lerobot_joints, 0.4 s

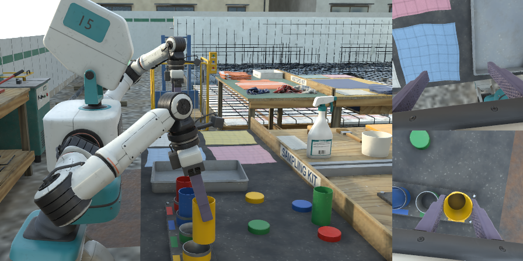R joints 150 89 -116 119 -80 106 -150, 361 -422 136, 26 0 -97, 1 -100 0, 53. L joints 142 58 -102 105 -55 113 -129, 348 293 228, 0 0 -100, 0 -100 0, 128. Torso joints 216. Base. Camera 232 -1326 558, 12 96 -24, 99 -12 0
{"right_j1.pos": 149.9, "right_j2.pos": 89.4, "right_j3.pos": -115.9, "right_j4.pos": 118.6, "right_j5.pos": -80.1, "right_j6.pos": 106.3, "right_j7.pos": -149.7, "right_grip.pos": 41, "left_j1.pos": 141.5, "left_j2.pos": 58.2, "left_j3.pos": -102.3, "left_j4.pos": 105.0, "left_j5.pos": -54.6, "left_j6.pos": 113.1, "left_j7.pos": -128.6, "left_grip.pos": 100, "t1.pos": 215.6, "forward.pos": 0.0, "left.pos": 0.0, "turn_left.pos": 0.0}

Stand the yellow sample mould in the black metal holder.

{"right_j1.pos": 150.4, "right_j2.pos": 92.3, "right_j3.pos": -114.4, "right_j4.pos": 120.3, "right_j5.pos": -80.4, "right_j6.pos": 109.1, "right_j7.pos": -150.3, "right_grip.pos": 39, "left_j1.pos": 141.5, "left_j2.pos": 58.2, "left_j3.pos": -102.3, "left_j4.pos": 105.0, "left_j5.pos": -54.6, "left_j6.pos": 113.1, "left_j7.pos": -128.6, "left_grip.pos": 100, "t1.pos": 215.7, "forward.pos": 0.0, "left.pos": 0.0, "turn_left.pos": 0.0}
